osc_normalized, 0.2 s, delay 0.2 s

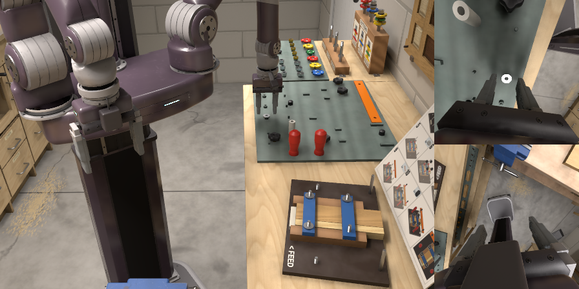R 320 -138 1162, 0 0 -100, 0 -100 0, 94. L -28 496 905, 0 -1 -100, -57 -82 0, 43. Base. Camera 1030 -325 1630, -73 43 -54, 53 85 -4

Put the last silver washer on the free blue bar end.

[0.000, 0.000, 0.000, 0.000, 0.000, 0.000, -1.00, 0.000, 0.002, -0.024, 0.006, -0.001, -0.001, 0.09, 0.000, 0.000, 0.000]
